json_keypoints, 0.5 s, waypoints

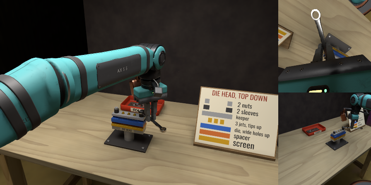R 382 -270 159, 0 -3 -100, -34 94 -3, 13. Base. Camera -254 -148 519, 92 -11 -38, -12 -99 0
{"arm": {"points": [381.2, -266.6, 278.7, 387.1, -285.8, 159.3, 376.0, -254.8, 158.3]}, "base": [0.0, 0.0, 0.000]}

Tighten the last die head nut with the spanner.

{"arm": {"points": [377.2, -238.9, 279.6, 376.3, -250.3, 159.7, 376.6, -230.1, 159.5]}, "base": [0.1, 0.2, 0.000]}
